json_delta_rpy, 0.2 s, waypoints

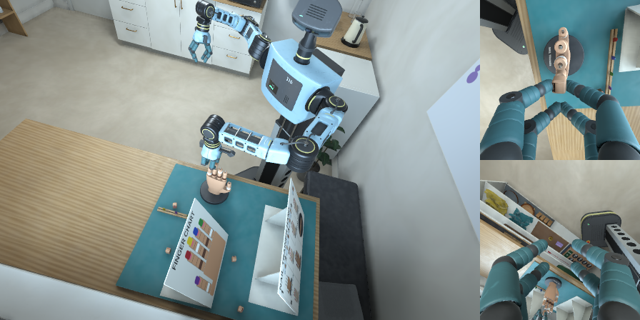R 283 -442 347, 17 13 -98, -98 15 -15, 31, tips 19 -24 131, 19 24 131, -19 23 131, -19 -24 131. L 502 95 232, -6 -3 -100, 79 61 -6, 11, tips 18 12 129, 19 -15 131, -19 -3 131, -19 6 131. Base. Camera 831 595 1051, -43 -44 -79, -83 54 15

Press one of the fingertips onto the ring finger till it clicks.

{"right": {"position": {"x": 0.1, "y": 0.2, "z": 0.1}, "rotation": {"roll": 0.4, "pitch": 0.1, "yaw": -0.6}, "thumb": {"thumb_x": 0.0, "thumb_y": -0.7, "thumb_z": 0.0}, "index": {"index_x": 0.0, "index_y": 1.1, "index_z": 0.1}, "middle": {"middle_x": 0.0, "middle_y": -0.7, "middle_z": -0.5}, "ring": {"ring_x": 0.0, "ring_y": -0.1, "ring_z": -0.1}}, "left": {"position": {"x": -0.3, "y": -0.7, "z": -3.4}, "rotation": {"roll": 0.0, "pitch": -0.1, "yaw": 0.0}, "grip": 0.00, "thumb": {"thumb_x": 0.1, "thumb_y": -24.2, "thumb_z": -14.0}, "index": {"index_x": 0.0, "index_y": 40.8, "index_z": -29.9}, "middle": {"middle_x": 0.0, "middle_y": 38.1, "middle_z": -33.5}, "ring": {"ring_x": 0.0, "ring_y": -38.4, "ring_z": -32.7}}, "base": {"forward": -0.1, "left": 0.2, "turn_left": -0.1}}
